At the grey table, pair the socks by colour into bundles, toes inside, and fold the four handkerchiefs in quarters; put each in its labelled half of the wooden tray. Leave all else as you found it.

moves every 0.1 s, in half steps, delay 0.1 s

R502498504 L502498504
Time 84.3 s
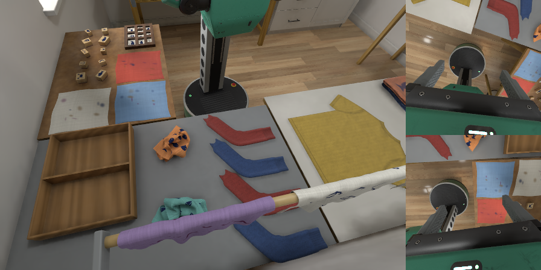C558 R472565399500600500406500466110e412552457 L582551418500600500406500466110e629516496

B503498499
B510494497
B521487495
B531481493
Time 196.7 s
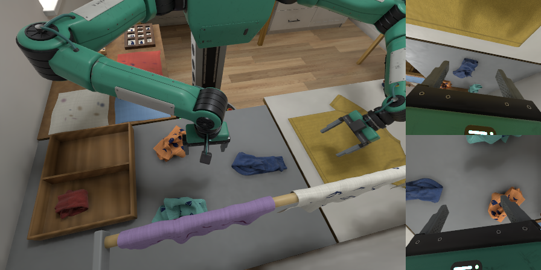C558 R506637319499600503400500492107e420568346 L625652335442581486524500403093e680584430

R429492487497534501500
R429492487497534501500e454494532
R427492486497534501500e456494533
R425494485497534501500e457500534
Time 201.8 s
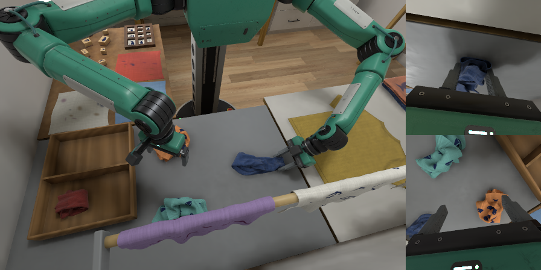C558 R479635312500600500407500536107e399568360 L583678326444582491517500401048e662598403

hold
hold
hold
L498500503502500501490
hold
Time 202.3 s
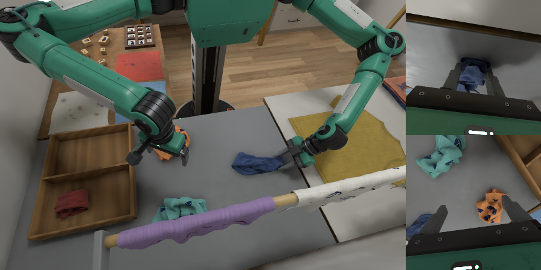C558 R479635312500600500407500536107e399568360 L583678326444582490517500401045e662598403

L499498502500500500497
hold
L501498503500500500490
hold
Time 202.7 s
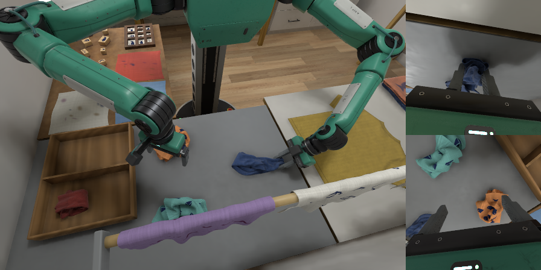C558 R479635312500600500407500536107e399568360 L583678326443582490517500402033e662598403

L501500503
hold
L499498502500500500490
hold
L499498502500500500497
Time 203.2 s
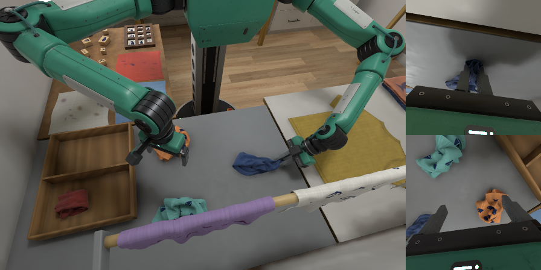C558 R479635312500600500407500536107e399568360 L583678326443582490517500402013e662598403

hold
L502498501500500500494
L502498501500500500494
hold
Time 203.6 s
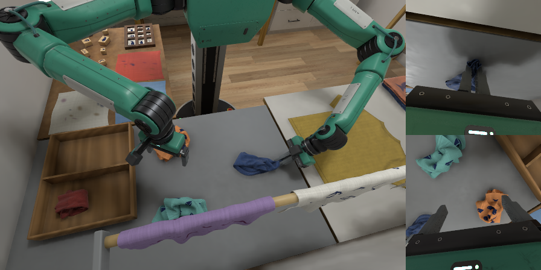C558 R479635312500600500407500536107e399568360 L583678326443582490517500402008e662598403

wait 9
L501500503
hold
hold
L501484503502500489500
L498470503503502478500
L493464500503502475500
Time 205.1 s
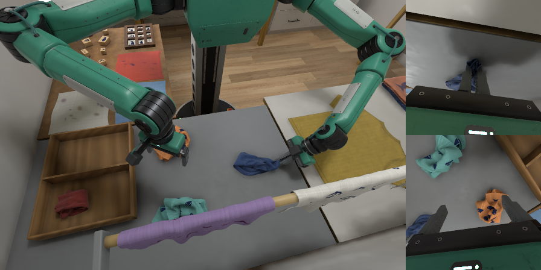C558 R479635312500600500407500536107e399568360 L583677326446584491517501402008e662596402

L490466500504500473500
L489466502505500472500
L484466501505500472500e463448455
L481468499504502469500
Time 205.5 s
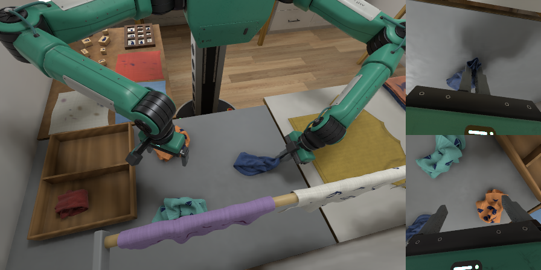C558 R479635312500600500407500536107e399568360 L581670326464593494517501401008e658585394

L480470498504502469500
L477478499504502469500
R501498503 L477484499504502466500
L476490500504502466500
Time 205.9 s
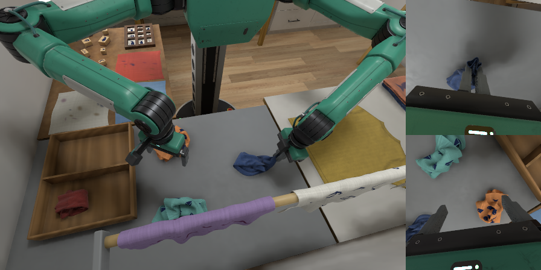C558 R479635312500600500407500536107e399568360 L578665325484599498516501401008e647575384

L476496500504502466500
L476500500504502466500
L474498499504502466500
L474498499504502466500
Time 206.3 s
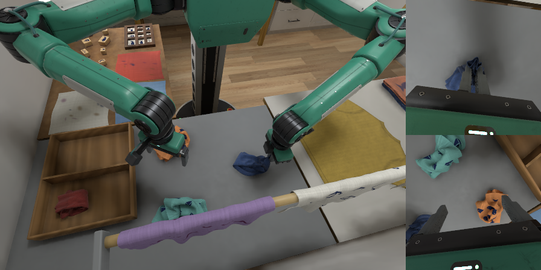C558 R479635312500600500407500536107e399568360 L571663324513599502514500401008e631570374

L474498499504502466500
L476500500503500468500
L476502500503500471500
L476510500503500471500
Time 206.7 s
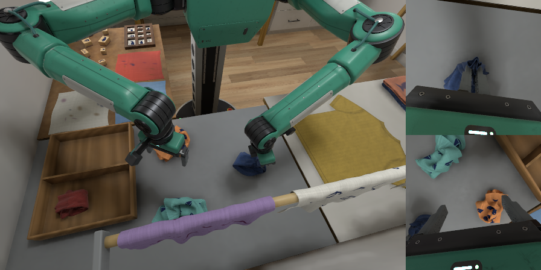C558 R479635312500600500407500536107e399568360 L565663323538592506514500401008e612569367

L476518500504500473500
L477522501503502475500
L477522501501502477500
L479518502501500477500
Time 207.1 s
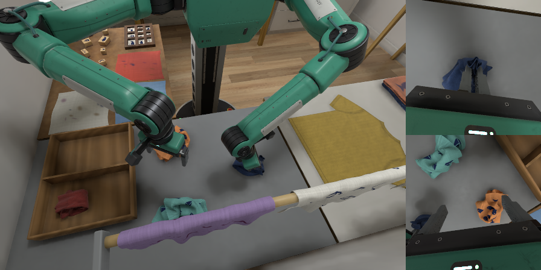C558 R479635312500600500407500536107e399568360 L560667322556582508514501401008e594575364

L483512500502500480500e443550505
L486510500502500482500
L487510501501500484500
L487506501501502484500
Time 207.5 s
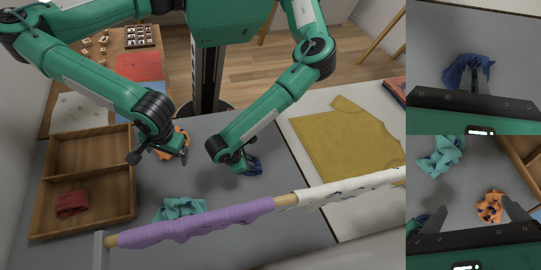C558 R479635312500600500407500536107e399568360 L556670322568573510514501401008e581584365

L489504502500502486500e457534509
L493502503500500493500e478528507
L501498503499500497500
hold
